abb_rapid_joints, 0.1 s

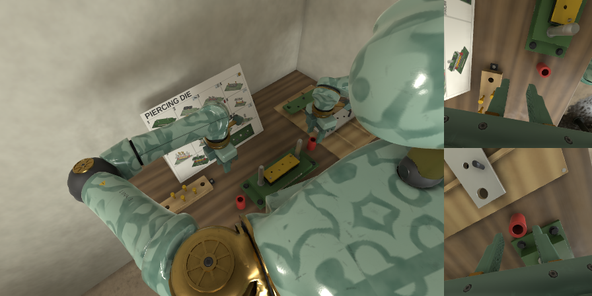R joints 83 46 -105 104 -128 83 -53, 437 -229 74, 1 0 -100, -100 0 -1, 46. L joints 86 40 -93 118 112 -103 35, 391 143 167, 0 -1 -100, -97 -25 0, 28. Torso joints 389. Base. Camera -12 215 779, 60 -12 -79, -33 -94 -12
T_ROB_R: MoveAbsJ [83.1,46.4,-104.6,103.5,-128.1,82.7,-53.1], vmax, fine, tool0;
T_ROB_R: g_MoveTo 45.8;
T_ROB_L: MoveAbsJ [86.1,39.8,-93.0,117.7,112.3,-102.8,35.1], vmax, fine, tool0;
T_ROB_L: g_MoveTo 28.4;
Set_torso [388.8];
Set_base [0.0,0.0,0.0];

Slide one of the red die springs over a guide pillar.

T_ROB_L: MoveAbsJ [81.4,45.8,-92.3,115.6,107.3,-100.2,26.3], vmax, fine, tool0;
